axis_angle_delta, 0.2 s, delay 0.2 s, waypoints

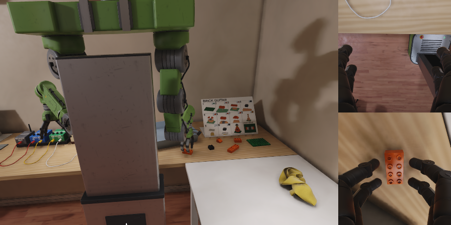R 402 -304 37, -1 0 -100, -88 48 0, 45, tips 18 -31 147, 18 31 146, -18 31 146, -18 -31 147. L 293 433 238, 0 0 -100, 0 -100 0, 126, tips 18 74 147, 18 -74 147, -18 -74 147, -18 74 147. Base. Camera -678 -144 673, 94 -4 -33, -6 -100 -4

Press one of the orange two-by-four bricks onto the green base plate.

right position: 0.0 0.0 -1.6; rotation: -0.08 -0.65 0.75 0.7; gripper: 2.4; thumb: 0.0 1.3 0.0; index: 0.0 -1.2 0.0; middle: 0.0 -1.1 0.0; ring: 0.0 1.2 0.0
left position: 0.0 0.1 0.0; rotation: 0.19 -0.98 0.02 0.1
base: 0.0 0.0 0.0
